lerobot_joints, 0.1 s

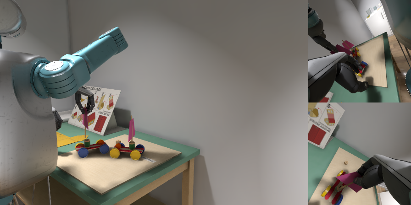R joints 128 17 -113 125 87 -96 151, 414 -119 218, 0 -1 -100, 66 -75 0, 0, tips 16 39 124, 21 52 125, 4 53 125. L joints 57 38 -62 134 65 -68 5, 334 21 143, -3 -11 -99, -19 98 -10, 39, tips 14 -20 124, 21 -73 125, 4 -73 125. Torso joints 260. Base. Camera -543 -697 462, 95 24 -18, 25 -97 0
{"right_j1.pos": 127.9, "right_j2.pos": 17.0, "right_j3.pos": -113.4, "right_j4.pos": 125.4, "right_j5.pos": 86.8, "right_j6.pos": -96.1, "right_j7.pos": 151.0, "right_grip.pos": 0, "right_thumb_x.pos": 15.6, "right_thumb_y.pos": 39.2, "right_thumb_z.pos": 123.9, "right_index_x.pos": 21.5, "right_index_y.pos": 51.5, "right_index_z.pos": 125.2, "right_middle_x.pos": 4.1, "right_middle_y.pos": 53.0, "right_middle_z.pos": 125.2, "left_j1.pos": 57.3, "left_j2.pos": 38.1, "left_j3.pos": -61.9, "left_j4.pos": 133.7, "left_j5.pos": 64.6, "left_j6.pos": -67.8, "left_j7.pos": 4.6, "left_grip.pos": 40, "left_thumb_x.pos": 14.4, "left_thumb_y.pos": -19.9, "left_thumb_z.pos": 123.9, "left_index_x.pos": 21.2, "left_index_y.pos": -73.4, "left_index_z.pos": 125.1, "left_middle_x.pos": 4.4, "left_middle_y.pos": -73.5, "left_middle_z.pos": 125.2, "t1.pos": 260.4, "forward.pos": 0.0, "left.pos": 0.0, "turn_left.pos": 0.0}

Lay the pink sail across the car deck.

{"right_j1.pos": 127.8, "right_j2.pos": 16.3, "right_j3.pos": -113.7, "right_j4.pos": 124.9, "right_j5.pos": 86.8, "right_j6.pos": -96.5, "right_j7.pos": 151.5, "right_grip.pos": 0, "right_thumb_x.pos": 16.3, "right_thumb_y.pos": 49.6, "right_thumb_z.pos": 120.3, "right_index_x.pos": 20.8, "right_index_y.pos": 46.3, "right_index_z.pos": 123.1, "right_middle_x.pos": 4.1, "right_middle_y.pos": 48.9, "right_middle_z.pos": 123.1, "left_j1.pos": 57.3, "left_j2.pos": 38.1, "left_j3.pos": -61.9, "left_j4.pos": 133.7, "left_j5.pos": 64.7, "left_j6.pos": -67.7, "left_j7.pos": 4.5, "left_grip.pos": 40, "left_thumb_x.pos": 14.6, "left_thumb_y.pos": -19.2, "left_thumb_z.pos": 123.9, "left_index_x.pos": 21.1, "left_index_y.pos": -73.0, "left_index_z.pos": 125.0, "left_middle_x.pos": 4.4, "left_middle_y.pos": -73.4, "left_middle_z.pos": 125.3, "t1.pos": 260.4, "forward.pos": 0.0, "left.pos": 0.1, "turn_left.pos": 0.0}
